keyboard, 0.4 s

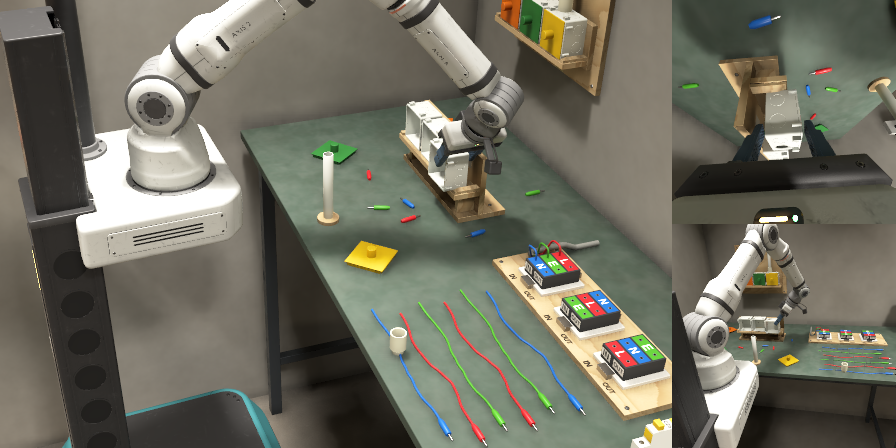R 232 879 1623, -21 79 58, -94 0 -34, 57. Base. Camera 1015, 0 54 84, 100 0 0

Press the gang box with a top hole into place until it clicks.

> a4 r32 w1 k2 q4 l4
